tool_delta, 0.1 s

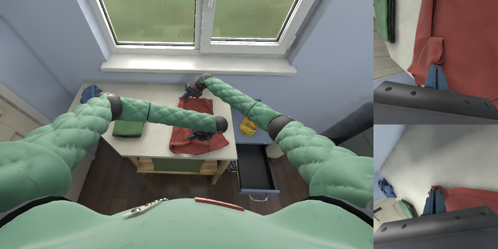R -17 830 741, -64 76 7, 76 65 -8, 3. L 23 826 429, -64 76 7, 76 65 -4, 3. Base. Head 0 57. Camera 1634, 0 85 53, 100 0 0

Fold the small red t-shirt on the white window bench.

R500500499500500500515 L500500499500500500515 B500500500 E500500
